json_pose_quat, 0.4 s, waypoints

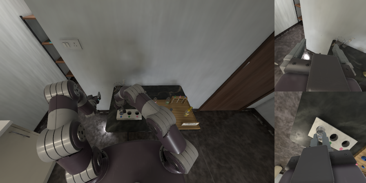R 483 107 126, 14 10 -99, 57 -82 -1, 17. L 543 320 283, 90 24 -35, 26 -97 0, 94. Base. Head -6 49. Camera 21 -6 890, 66 -7 -75, -10 -100 0
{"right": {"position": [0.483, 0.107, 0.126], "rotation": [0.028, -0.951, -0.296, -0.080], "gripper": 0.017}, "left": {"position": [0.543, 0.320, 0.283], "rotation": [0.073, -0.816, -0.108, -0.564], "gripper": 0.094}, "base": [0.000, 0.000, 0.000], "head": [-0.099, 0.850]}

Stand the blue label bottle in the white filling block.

{"right": {"position": [0.482, 0.106, 0.123], "rotation": [0.028, -0.951, -0.296, -0.082], "gripper": 0.042}, "left": {"rotation": [0.074, -0.816, -0.107, -0.564]}}
